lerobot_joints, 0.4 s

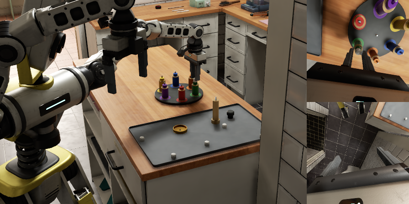R joints 152 -6 -131 51 -18 105 -137, 404 5 432, 0 0 -100, 0 100 0, 110. L joints 25 108 -71 42 136 -76 -5, 114 781 102, 0 0 -100, -90 45 0, 27. Torso joints 390. Base. Camera 1071 -747 848, -56 71 -43, 80 60 -5
{"right_j1.pos": 152.3, "right_j2.pos": -6.0, "right_j3.pos": -130.8, "right_j4.pos": 51.4, "right_j5.pos": -17.5, "right_j6.pos": 104.9, "right_j7.pos": -137.4, "right_grip.pos": 100, "left_j1.pos": 24.7, "left_j2.pos": 108.5, "left_j3.pos": -70.7, "left_j4.pos": 41.8, "left_j5.pos": 135.7, "left_j6.pos": -76.2, "left_j7.pos": -5.4, "left_grip.pos": 24, "t1.pos": 389.6, "forward.pos": 0.0, "left.pos": 0.0, "turn_left.pos": 0.0}

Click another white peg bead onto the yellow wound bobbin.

{"right_j1.pos": 152.3, "right_j2.pos": -6.1, "right_j3.pos": -130.8, "right_j4.pos": 51.3, "right_j5.pos": -17.5, "right_j6.pos": 105.0, "right_j7.pos": -137.4, "right_grip.pos": 100, "left_j1.pos": 20.2, "left_j2.pos": 119.1, "left_j3.pos": -65.8, "left_j4.pos": 63.8, "left_j5.pos": 136.2, "left_j6.pos": -69.7, "left_j7.pos": 6.9, "left_grip.pos": 24, "t1.pos": 389.5, "forward.pos": -0.1, "left.pos": 0.0, "turn_left.pos": 0.0}
